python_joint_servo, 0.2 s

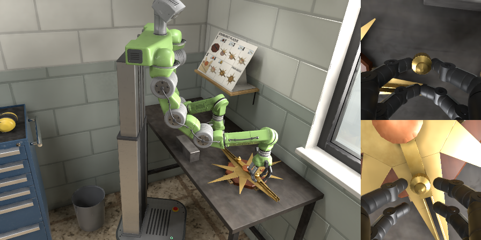R joints 1 21 22 60 134 129 118, 587 -211 878, 0 0 -100, 97 25 0, 32, tips 18 -24 146, 18 24 147, -18 24 147, -18 -23 146. L joints -31 -22 48 93 105 165 81, 360 26 926, 0 0 -100, -57 82 0, 18, tips 18 18 146, 18 -16 146, -18 -5 142, -18 6 142. Torso joints 771. Base. Camera 240 -1457 1864, -5 88 -48, 100 8 5
right.servo_j([0.026, 0.366, 0.376, 1.047, 2.336, 2.245, 2.058])
right.gripper.move(0.032)
right.move_thumb(0.018, -0.024, 0.146)
right.move_index(0.018, 0.024, 0.147)
right.move_middle(-0.018, 0.024, 0.147)
right.move_ring(-0.018, -0.023, 0.146)
left.servo_j([-0.546, -0.390, 0.833, 1.623, 1.834, 2.880, 1.419])
left.gripper.move(0.018)
left.move_thumb(0.018, 0.018, 0.146)
left.move_index(0.018, -0.016, 0.146)
left.move_middle(-0.018, -0.005, 0.142)
left.move_ring(-0.018, 0.006, 0.142)
torso.move(0.771)
base.move(0.000, 0.000, 0.000)

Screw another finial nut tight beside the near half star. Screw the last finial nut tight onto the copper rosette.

right.servo_j([0.015, 0.382, 0.405, 0.978, 2.358, 2.206, 1.577])
right.move_thumb(0.018, -0.025, 0.146)
right.move_middle(-0.018, 0.023, 0.147)
left.servo_j([-0.546, -0.391, 0.835, 1.622, 1.834, 2.881, 1.418])
left.gripper.move(0.003)
left.move_thumb(0.018, 0.001, 0.139)
left.move_index(0.018, 0.009, 0.135)
left.move_middle(-0.018, 0.006, 0.136)
left.move_ring(-0.018, -0.005, 0.136)
